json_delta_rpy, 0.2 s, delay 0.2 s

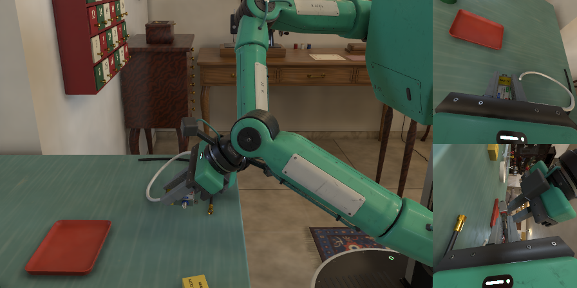R 686 231 72, 72 68 -10, -9 24 97, 11. L 733 264 77, 71 -28 -65, -17 -96 23, 24. Camera 731 940 453, -12 -92 -38, -99 13 0

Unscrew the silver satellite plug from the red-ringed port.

{"right": {"position": {"x": -0.7, "y": -3.4, "z": 0.5}, "grip": 0.00}, "left": {"grip": 0.00}}
